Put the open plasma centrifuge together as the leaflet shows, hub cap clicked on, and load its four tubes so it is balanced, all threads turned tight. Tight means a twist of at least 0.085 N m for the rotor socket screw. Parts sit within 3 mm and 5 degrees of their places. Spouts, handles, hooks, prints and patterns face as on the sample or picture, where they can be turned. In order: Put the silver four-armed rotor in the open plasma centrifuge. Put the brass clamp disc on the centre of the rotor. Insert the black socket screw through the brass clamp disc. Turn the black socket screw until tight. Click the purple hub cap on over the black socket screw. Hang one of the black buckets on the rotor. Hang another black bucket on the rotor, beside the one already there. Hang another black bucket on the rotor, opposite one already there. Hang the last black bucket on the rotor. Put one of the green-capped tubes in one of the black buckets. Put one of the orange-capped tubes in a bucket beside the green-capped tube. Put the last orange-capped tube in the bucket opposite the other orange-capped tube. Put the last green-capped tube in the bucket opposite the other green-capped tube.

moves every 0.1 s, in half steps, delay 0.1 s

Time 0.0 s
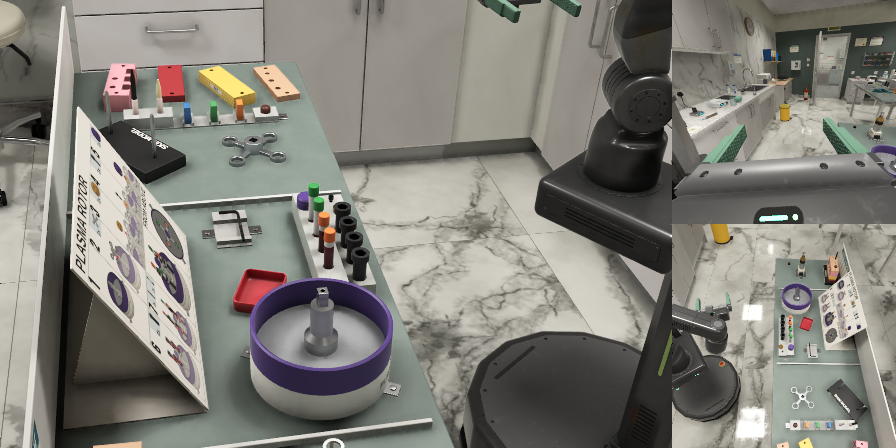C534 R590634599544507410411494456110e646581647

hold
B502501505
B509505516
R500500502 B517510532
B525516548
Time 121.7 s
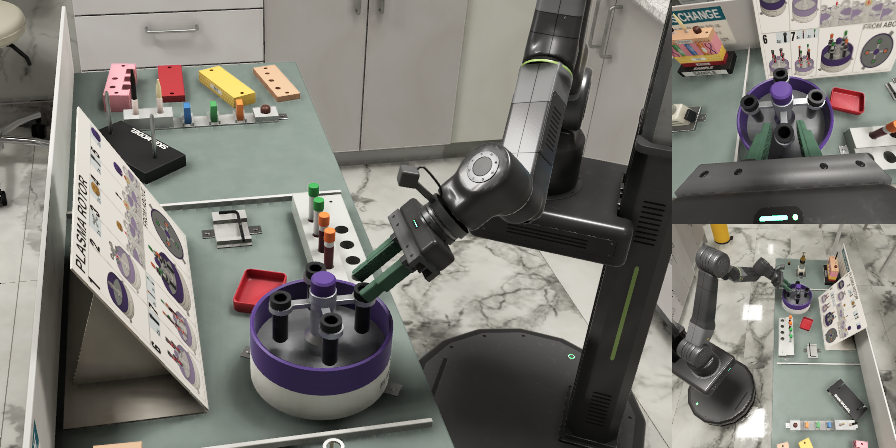C534 R519694503428568485480500598035e591603581

R517426538499502502497
R507438564499506502500
R494462589500508500500
R483486604500510500500
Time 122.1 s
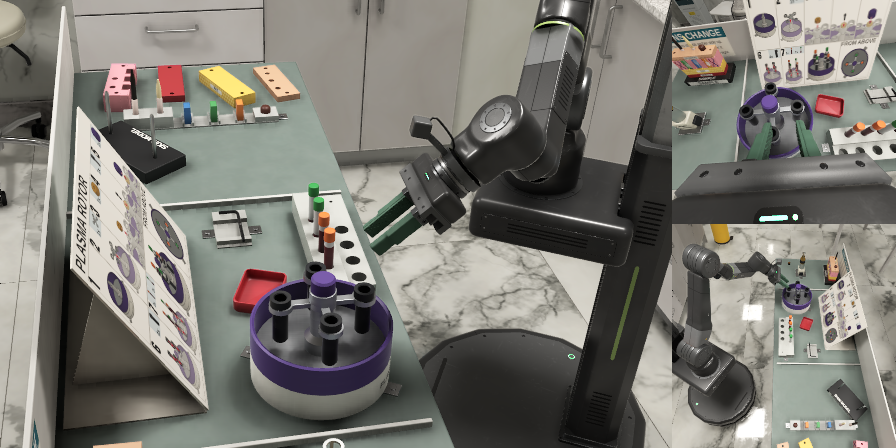C534 R520682516427567487483501599032e595594594

R479504611501510503500
R478514610501510503500
R478514610499510502497
R476514609499510502500
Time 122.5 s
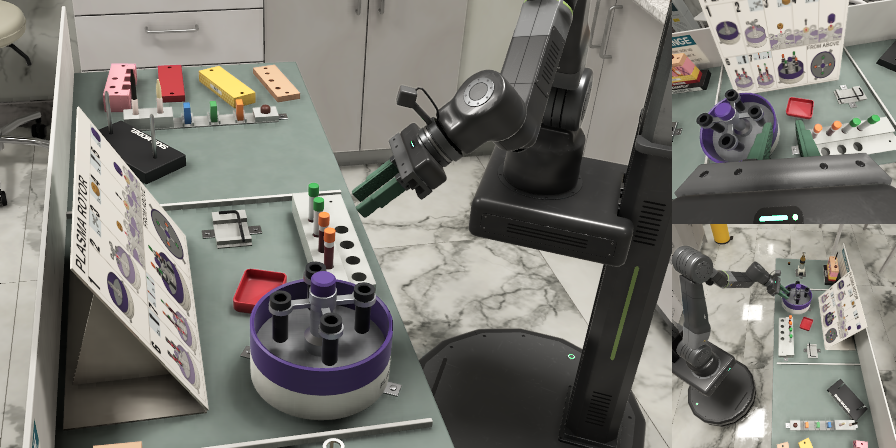C534 R516683536426566491489501599029e595590603

R477514611502510501500
R477514611502510501500
R477514607499510502500
R477522595499508502500
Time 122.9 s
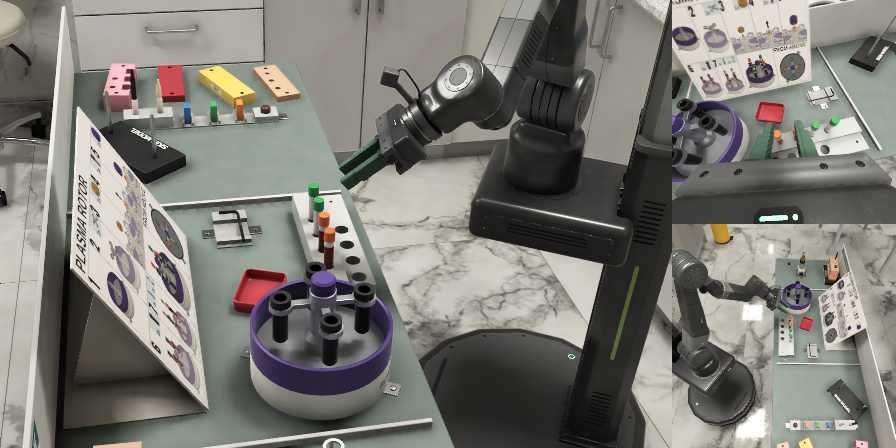C534 R511686559425566497496500600029e594587614

R478532577502506501497
R479540552502504501500
R481544528
R486538513500502500500
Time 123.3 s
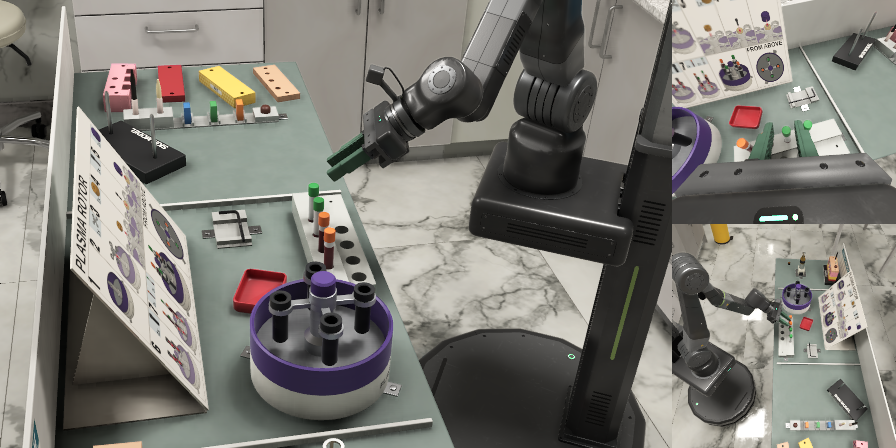C534 R506694573424565500500500600029e590586618

R493528505
R497514501
hold
hold
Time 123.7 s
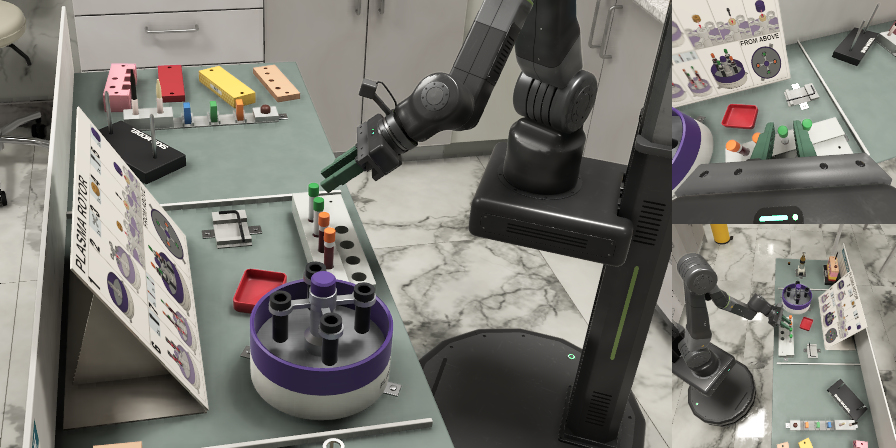C534 R505699573424565500501500600026e585588614

hold
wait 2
R496512500
R489524498
R485530498
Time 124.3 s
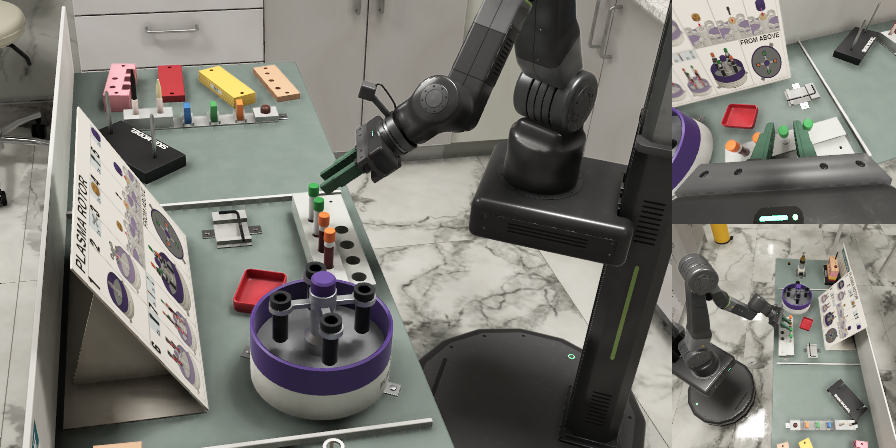C534 R504701573424565500501500600026e583590612

R487530499
R490528501
R495524501
R496514502
